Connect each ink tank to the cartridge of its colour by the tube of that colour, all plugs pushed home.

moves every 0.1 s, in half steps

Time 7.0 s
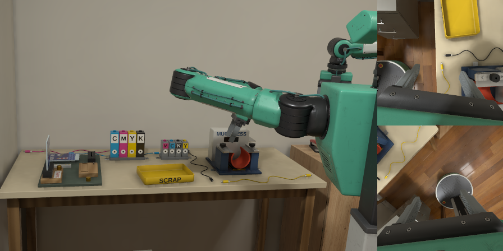C513 R641566633503600509595500467088e732501624 L550611668464593497494501600088e503547606

R509580574510522498492 L507536504501492503492
R510580573508522497500 L507534504502492501500e511504517
R510580573508520497491 L506534505500494500492
R509580574508520497500 L506534505499494502500
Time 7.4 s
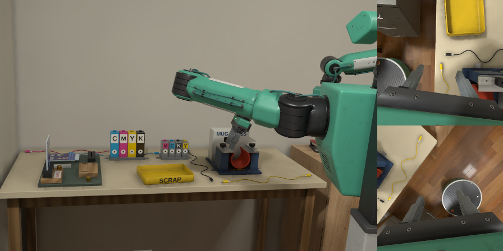C513 R643583649507599514588500453071e730508628 L551619669463593496489500599072e505548609

R509580574509520496492 L506536505501494503492
R509582574509520496500 L507536504501492503500
R509580574509520496492e468540526 L507536504500492500492
R509580574506522497500e467542525 L506536505500494500500
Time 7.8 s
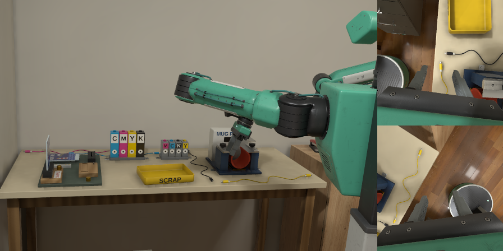C513 R645601665513598517580500440055e724516634 L552627671463593494484500599056e507551613

R509580574506522497492 L506534505501494503491
R510580573507520495500 L506534505501494503500
R510578573507520495493 L508534506499492502493
R509580574507522495500 L507536504499492502500
